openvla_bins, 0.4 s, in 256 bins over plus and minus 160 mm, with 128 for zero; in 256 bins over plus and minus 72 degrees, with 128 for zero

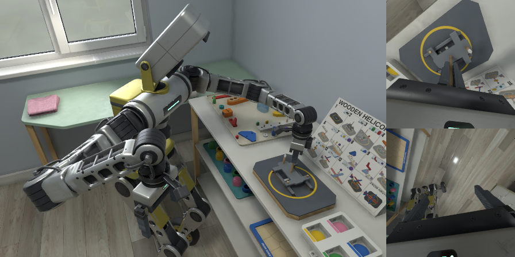R -78 210 721, 4 82 57, -49 51 -70, 110. L 401 120 1165, 3 79 61, 43 -56 71, 7. Base. Camera 917, -4 -82 -57

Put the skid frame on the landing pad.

128 128 128 128 128 128 255 127 131 129 128 128 128 0 128 128 128
